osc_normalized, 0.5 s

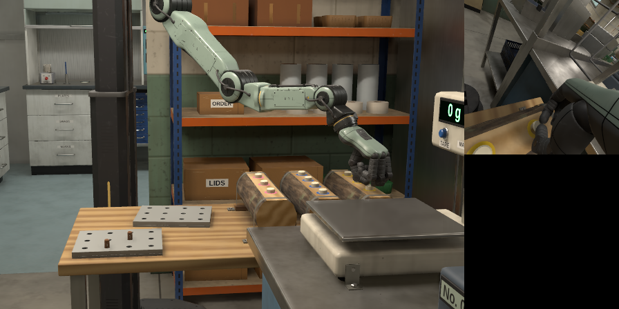R 659 -527 923, -1 0 -100, 72 -70 -1, 0, tips 23 45 129, 25 67 130, 8 53 90, -13 48 80. Base. Camera 294 -2102 1302, 0 98 -18, 100 0 1

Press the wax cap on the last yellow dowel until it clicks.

[0.000, 0.000, -0.117, 0.000, 0.000, 0.000, 1.00, -0.001, 0.014, -0.007, 0.000, -0.009, -0.005, 0.002, -0.001, -0.011, 0.003, 0.000, -0.010, 0.000, 0.000, 0.000]
